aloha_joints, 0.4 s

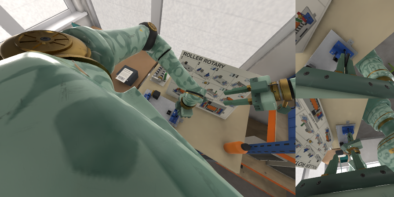R joints 63 18 -59 77 -117 107 78, 447 -3 288, -33 57 -75, -87 -50 0, 41. L joints 74 25 -112 104 -136 78 22, 343 94 91, -2 0 -100, -67 -74 1, 4. Torso joints 495. Base. Head 50 62. Camera 66 49 664, 30 36 -88, 77 -64 0
[1.288, 0.445, -1.958, 1.815, -2.373, 1.365, 0.388, 0.04, 1.107, 0.317, -1.024, 1.351, -2.045, 1.871, 1.365, 0.37, 0.495, 0.000, 0.000, 0.000, 0.876, 1.082]

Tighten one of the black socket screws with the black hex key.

[1.136, 0.490, -1.770, 1.818, -2.517, 1.531, 1.170, 0.00, 1.107, 0.317, -1.024, 1.352, -2.045, 1.871, 1.365, 0.37, 0.495, 0.000, 0.000, 0.000, 0.876, 1.081]
